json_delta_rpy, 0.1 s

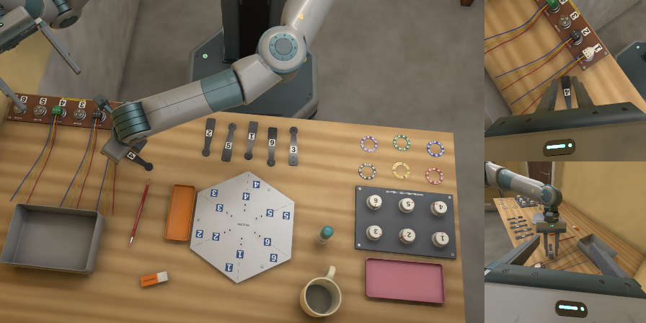R 521 -446 234, 66 63 -41, 71 -71 5, 128. L 575 -331 28, -16 -33 -93, -86 51 -3, 38. Camera 1017 -7 1108, -36 -1 -93, -3 100 0

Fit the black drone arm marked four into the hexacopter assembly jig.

{"left": {"position": {"x": -0.4, "y": 0.1, "z": -1.9}}}
